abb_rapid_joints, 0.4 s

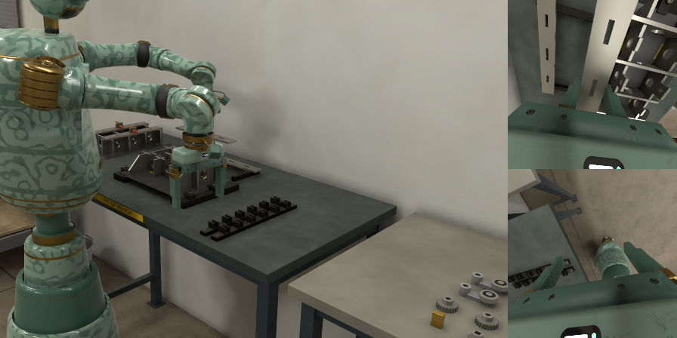R joints 82 -20 79 108 -38 -124 17, 392 -446 188, 0 0 -100, -86 -50 0, 110. L joints 93 45 -98 98 -123 98 -31, 485 234 148, 1 1 -100, -81 -59 -1, 40. Torso joints 408. Base. Camera 267 -1600 650, 20 93 -32, 98 -20 3
T_ROB_R: MoveAbsJ [82.1,-19.6,79.0,107.8,-37.5,-124.4,16.9], vmax, fine, tool0;
T_ROB_R: g_MoveTo 110.0;
T_ROB_L: MoveAbsJ [92.8,45.0,-97.6,97.5,-122.7,97.9,-31.1], vmax, fine, tool0;
T_ROB_L: g_MoveTo 39.7;
Set_torso [408.3];
Set_base [0.0,0.0,0.0];

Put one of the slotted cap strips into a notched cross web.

T_ROB_L: MoveAbsJ [92.6,44.5,-96.2,116.2,-125.9,101.4,-13.6], vmax, fine, tool0;
T_ROB_L: g_MoveTo 0.6;
